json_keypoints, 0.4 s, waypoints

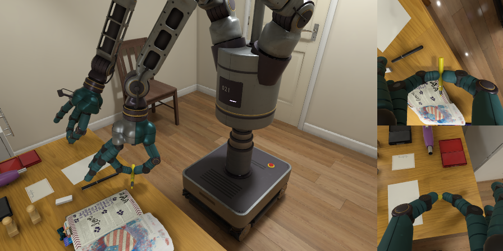R 894 -314 836, 58 -8 -81, -13 -99 0, 10, tips 0 -21 231, 37 146 220, 0 18 234, -37 146 220. L 810 51 801, 19 -3 -98, -81 55 -18, 4, tips 0 19 208, 37 -149 218, 0 -13 210, -37 -149 218. Camera 1107 689 1413, -58 -63 -52, -73 69 -2
{"right": {"points": [824.5, -304.2, 933.4, 895.7, -298.8, 835.8, 891.7, -328.7, 835.9], "thumb": [0.0, -20.6, 231.4], "index": [36.8, 146.1, 220.0], "middle": [0.0, 17.8, 234.4], "ring": [-36.8, 146.1, 220.1]}, "left": {"points": [787.3, 54.5, 918.8, 800.6, 57.5, 798.9, 820.2, 44.2, 803.2], "thumb": [0.0, 19.1, 207.6], "index": [36.8, -149.5, 218.0], "middle": [0.0, -13.3, 210.2], "ring": [-36.8, -149.4, 218.1]}}

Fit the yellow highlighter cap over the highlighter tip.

{"right": {"points": [832.3, -310.6, 972.0, 897.4, -294.1, 872.1, 896.7, -314.0, 870.3], "thumb": [0.0, -19.0, 230.8], "index": [36.9, 145.2, 221.0], "middle": [0.0, 14.1, 233.3], "ring": [-36.9, 145.2, 221.0]}, "left": {"points": [783.2, 25.2, 944.6, 810.5, 32.0, 827.5, 823.8, 17.6, 831.5], "thumb": [0.0, 12.0, 204.1], "index": [36.9, -142.0, 222.6], "middle": [0.0, -4.2, 205.3], "ring": [-36.9, -141.9, 222.6]}}
